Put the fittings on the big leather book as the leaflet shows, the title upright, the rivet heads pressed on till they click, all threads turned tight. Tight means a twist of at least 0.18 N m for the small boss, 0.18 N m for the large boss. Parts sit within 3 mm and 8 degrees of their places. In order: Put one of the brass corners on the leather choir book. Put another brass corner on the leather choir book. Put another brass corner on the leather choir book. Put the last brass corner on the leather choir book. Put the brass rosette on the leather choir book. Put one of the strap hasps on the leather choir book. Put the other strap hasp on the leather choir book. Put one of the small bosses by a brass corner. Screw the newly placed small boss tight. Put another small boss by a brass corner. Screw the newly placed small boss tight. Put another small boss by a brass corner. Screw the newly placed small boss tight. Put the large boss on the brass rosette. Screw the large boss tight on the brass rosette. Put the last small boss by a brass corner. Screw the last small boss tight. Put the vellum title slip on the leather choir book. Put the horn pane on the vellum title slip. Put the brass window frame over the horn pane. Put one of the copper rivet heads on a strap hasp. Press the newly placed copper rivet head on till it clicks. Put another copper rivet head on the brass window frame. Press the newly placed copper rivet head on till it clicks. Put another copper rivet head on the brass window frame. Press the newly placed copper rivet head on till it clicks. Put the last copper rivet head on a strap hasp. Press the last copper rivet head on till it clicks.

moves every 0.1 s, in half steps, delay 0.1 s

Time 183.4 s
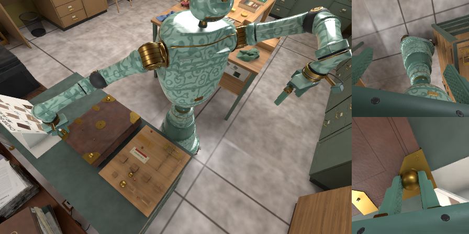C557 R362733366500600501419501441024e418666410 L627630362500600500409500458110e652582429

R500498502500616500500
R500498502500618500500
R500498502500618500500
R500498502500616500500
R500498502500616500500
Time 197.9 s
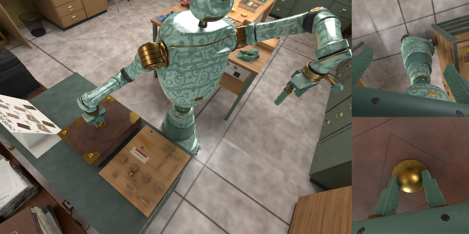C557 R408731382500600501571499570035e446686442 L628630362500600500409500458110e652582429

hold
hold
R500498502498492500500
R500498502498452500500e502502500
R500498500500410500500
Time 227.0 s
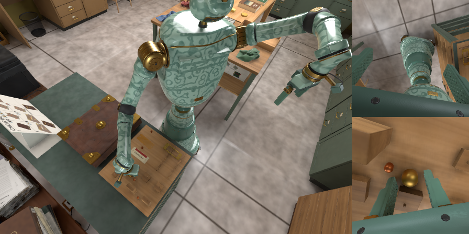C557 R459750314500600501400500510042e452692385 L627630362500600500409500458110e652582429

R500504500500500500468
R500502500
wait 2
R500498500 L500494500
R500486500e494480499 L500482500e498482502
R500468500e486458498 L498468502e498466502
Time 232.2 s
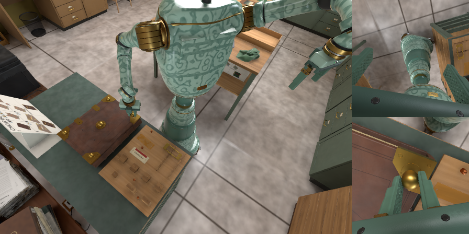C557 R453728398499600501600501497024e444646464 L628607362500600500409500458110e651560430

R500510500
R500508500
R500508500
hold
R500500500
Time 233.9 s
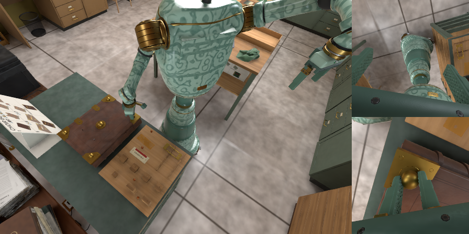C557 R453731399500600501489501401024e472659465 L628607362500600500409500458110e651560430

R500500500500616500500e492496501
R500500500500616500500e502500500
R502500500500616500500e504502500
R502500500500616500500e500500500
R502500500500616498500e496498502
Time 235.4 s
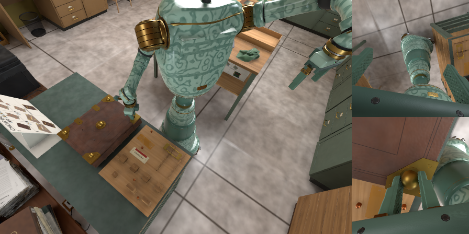C557 R453731399500600501521499598024e472659465 L627607362500600500409500458110e651560430

R502500500500522500500
hold
hold
R502500500500500498510
R502500500500500498508
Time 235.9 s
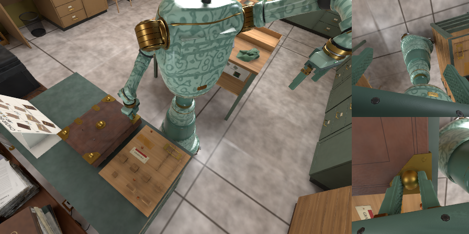C557 R453731399500600501548499588024e474660465 L627607362500600500409500458110e651560430

hold
hold
R498500500500492500500
R498498500498452502500
R496498502498408502500e424466511
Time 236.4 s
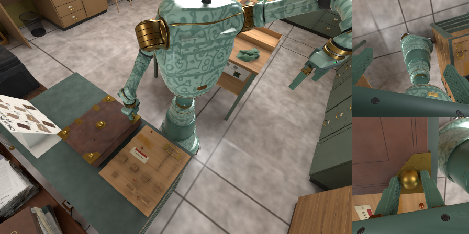C557 R454731398500600502546498589032e473660465 L628607362500600500409500458110e651560430

R496498502500388500500
R498500502500384500500
R500500500500384500500
R502498500500384500500
R502498500500384498500
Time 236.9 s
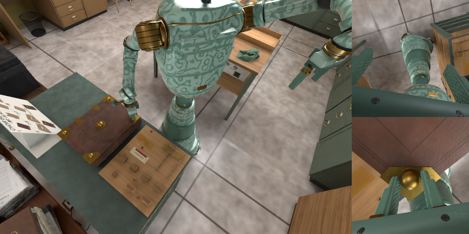C557 R453731399499600501452499588032e451650465 L627607362500600500409500458110e651560430

R500500502502384498500
R498500500502386500500
R498498500500386500500
R500498500500384498500e448468460
R502500500500384498500e480488484
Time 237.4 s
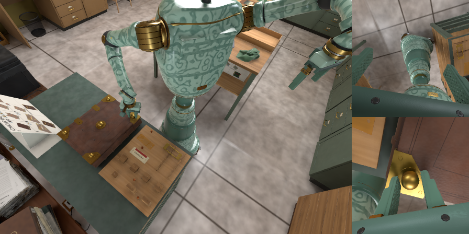C557 R453731399499600501400499509032e428638453 L627607362500600500409500458110e651560430

R500500500500384500500e496498498
R500498502500384500500e502500502
R500498500500384500500e502500502
R498500500500384500500e500500500
R498500500500384500500e500500500
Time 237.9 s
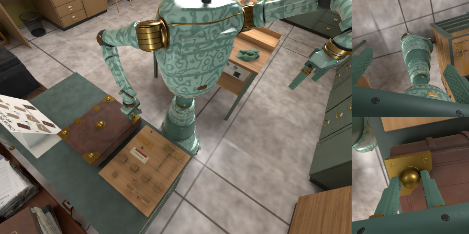C557 R453731399499600502455501411032e425637451 L628607362500600500409500458110e651560430

R500500500500384500500e500500502
R500500500498384500500e502500502
R500500500498384500500e504500504
R500498500500384502500e504502504
R500498500500384502500e502502502
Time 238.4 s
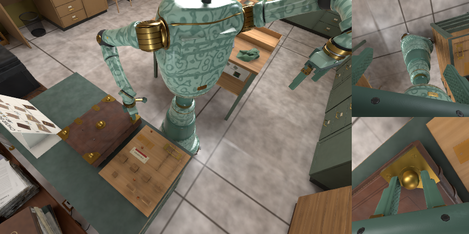C557 R453731399500600501549501413032e425637451 L628607362500600500409500458110e651560430

R500500500500384500500e502500502
R500500500500390500500e502500502
R500500500500416500500e502500502
R500500500500448500467e500500500
R500500500500476500500
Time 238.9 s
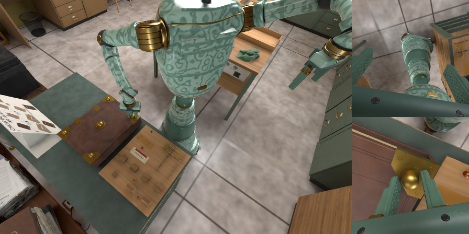C557 R453731398499600501600501504032e426637451 L628607362500600500409500458110e651560430

hold
hold
R500500500500508500500
R498500500500548500500e533520530
R498500500500592500500
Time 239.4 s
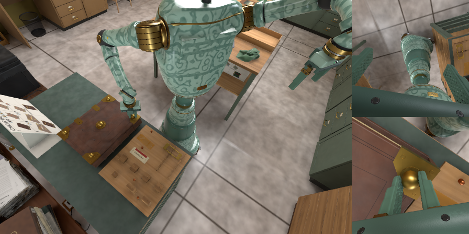C557 R453731398499600501599501513025e426637451 L628607362500600500409500458110e651560430

R498500500498612500500e580544554
R498500500498616500500
R498500500500616500500e590546537
R498500500500616500500
R498500500500616500500e594542519
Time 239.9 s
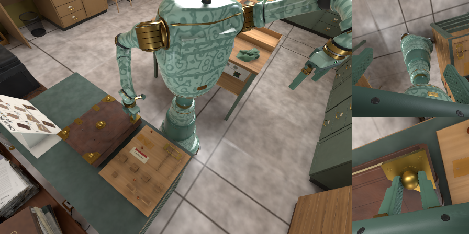C557 R453731399499600501574501432025e446648463 L628607362500600500409500458110e651560430

R496500500500616500500
R496500500500616502500e593540501
R496500500500616502500
R498500500500616502500e547518495
R498500500500616500500e506502499
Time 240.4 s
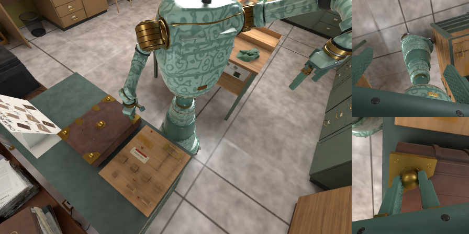C557 R453731399500600502464501407025e470659465 L628607362500600500409500458110e651560430

R498500500498616500500e494498501
R498500500498616500500e504502500
R498500500500616500500e504502498
R498500500500616500500e498500500
R498500500500616500500e494498501
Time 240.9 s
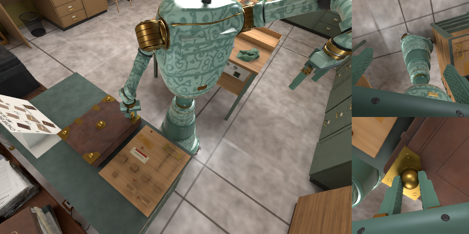C557 R453731399500600501401500489025e472659465 L628607362500600500409500458110e651560430

R498500500500616500500e500500500
R498500500500616500500e502500498
R498500500500616500500e498500500
R500500500500616500500e494498501
R500500500500616500500e492496503
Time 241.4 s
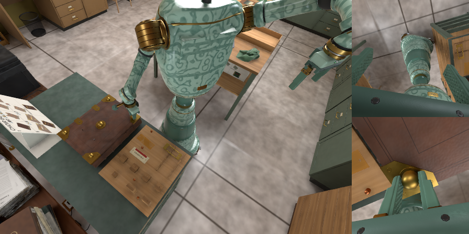C557 R453731399500600501444499583025e472659465 L628607362500600500409500458110e651560430

R500500500500616500500e494496501
R500500500500610500500e504500500
R500500500500584500500e504502500
R500500500500552500500e496500502
R500500500500524500500
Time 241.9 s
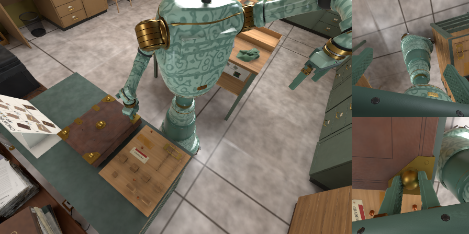C557 R453731399500600501538499592025e472659465 L628607362500600500409500458110e651560430

hold
hold
R500500500500500500510
R500500500500500500508
hold
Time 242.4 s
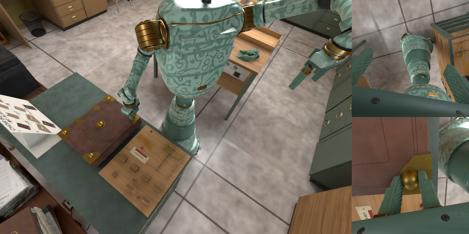C557 R453731399500600501548499588035e471659465 L628607362500600500409500458110e651560430

hold
R500498502500492500500
R500498500500452500500
R498500500498408500500
R498500500500388500500
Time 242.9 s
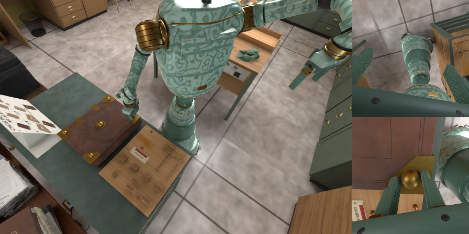C557 R453731399500600501534499594033e468658465 L628607362500600500409500458110e651560430

R500500502500384500500
R500500500500384498500
R500500500500384498500
R500498500500384500500
R500498502500384500500
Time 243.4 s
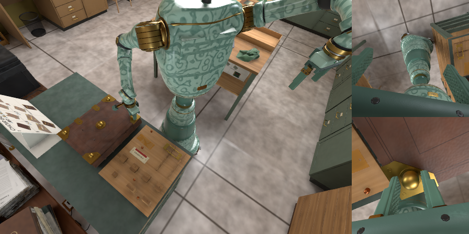C557 R453732399499600501426499567033e444647463 L628607362500600500409500458110e651560430

R500500500500384498500
R500500500500386498500
R500498500500386500500e454472462
R500498502500384500500e487492488
R500500502500384500500e500500500
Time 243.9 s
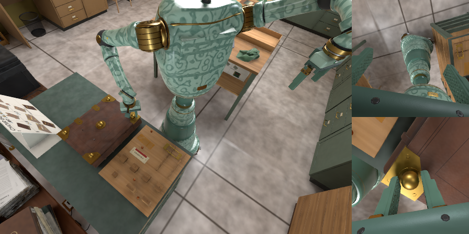C557 R453731398499600501406500466033e425637451 L627607362500600500409500458110e651560430

R500500500500384500500e500500500
R500500500500384500500e500500500
R498500500500384500500e502502500
R498498500500384502500e504502502
R500498500500384502500e502500502
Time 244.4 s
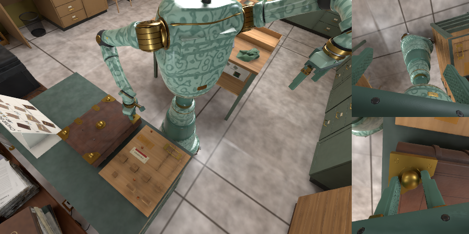C557 R453732399500600501486501401033e425637451 L627607362500600500409500458110e651560430

R500500500500384500500e502500504
R500500500500384500500e502502502
R500500498500384500500e502502502
R500500500500384500500e502500502
R500500500500384500500e500498504
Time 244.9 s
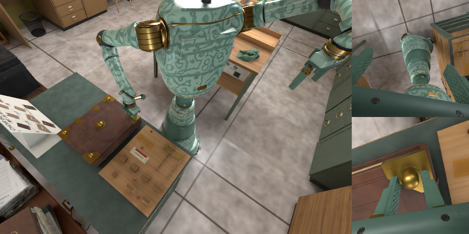C557 R453731398499600501581501442033e425637451 L628607362500600500409500458110e651560430

R500498500500390500500e500500502
R500498500500416500500e502500502
R500500500500448500467e502500502
R500500500498476500500
hold
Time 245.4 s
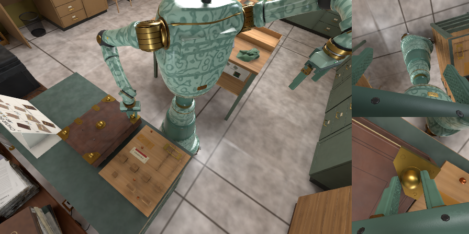C557 R453731398499600501599500514025e425637451 L628607362500600500409500458110e651559430

R500500500500500500500
R498500500500508500500
R498500500500548500500e531518528
R498500500500592500500
R498500500500614500500e578544553
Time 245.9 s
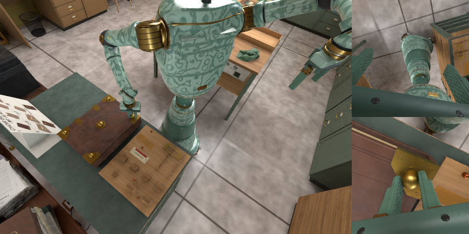C557 R453731398499600501600501491025e428638453 L628607362500600500409500458110e651560430

R498500500500616500500
R498500500500616500500e590546539
R498500500498616500500
R498500500498616502500e594542521
R496500500500616500500
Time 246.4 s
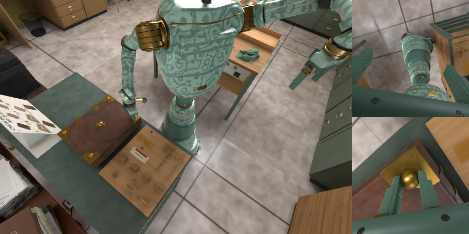C557 R453732399499600501538501408025e450650465 L628607362500600500409500458110e651560430

R496500500500616500500e593540501
R496500500500616500500
R498500500500616502500e547520495
R498500500500616502500e518508498
R498500500500616500500e506502499
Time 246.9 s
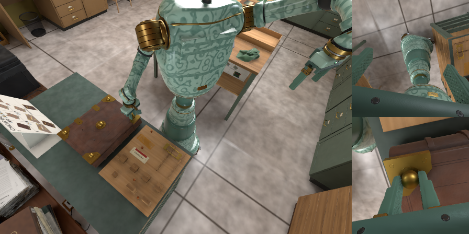C557 R453732399499600502436501423025e471659465 L628607362500600500409500458110e651560430

R498500500498616500500e498498500
R498500500498616500500e494498501
R498500500500616500500e494498499
R498500500500616500500e498500498
R498500500500616500500e502502498
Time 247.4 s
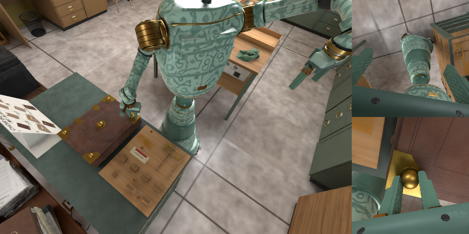C557 R453732399500600501402499521025e472659465 L628607362500600500409500458110e651560430

R498500500500616500500e500500500
R498500500500616500500e494498501
R498500500498614500500e490496503
R498500500498614500500e492496503
R498500500500616500500e502500500
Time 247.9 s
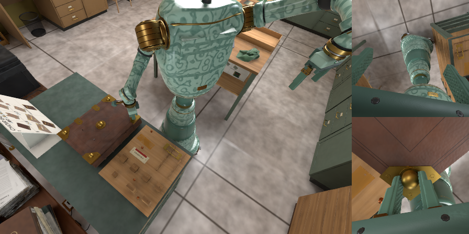C557 R453732399500600501473499596025e472659465 L628607362500600500409500458110e651560430

R498500500500612500500e502500498
R498500500500584500500e498500500
R498500502500552500500
R498500502500524500500
hold
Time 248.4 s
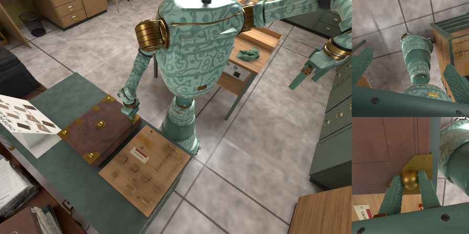C557 R453732399500600501545499589025e473660465 L628607362500600500409500458110e651560430

hold
R498500502500500500510
R498500502500500500508
hold
hold
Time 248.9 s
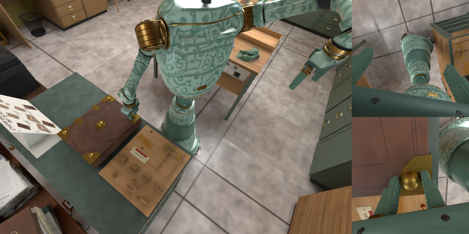C557 R453732399500600501548499587033e473660465 L627607362500600500409500458110e651560430

R500500500500490500500
R500500498500450500500
R500500500500408500500
R500500500500388500500e407460505
R500498500500384500500
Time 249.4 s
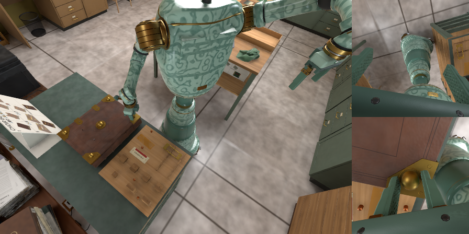C557 R453732399500600501504499600033e466657466 L628607362500600500409500458110e651560430

R500498500500384500500
R500500500500384498500
R500500500500384498500
R500500500500384498500
R500498500500384498500
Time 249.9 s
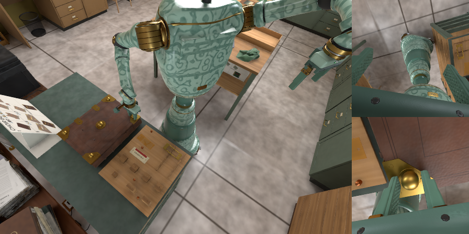C557 R453732399499600501413499550033e441645461 L628607362500600500409500458110e651560430

R500498500500386500500
R500500500500386500500e449470458
R500500502500384500500e478486481
R500498502500384500500e495496495
R500498500500384500500e500500500
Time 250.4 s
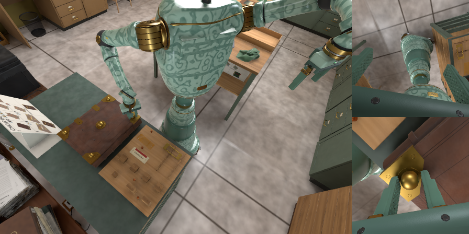C557 R453732399499600501415500447033e425637450 L627607362500600500409500458110e651560430

R500500500500384500500e500500500
R500500500500384500500e500500500
R500500500500384500500e502502502
R500498500500384500500e504502502
R500498500500384500500e502500502
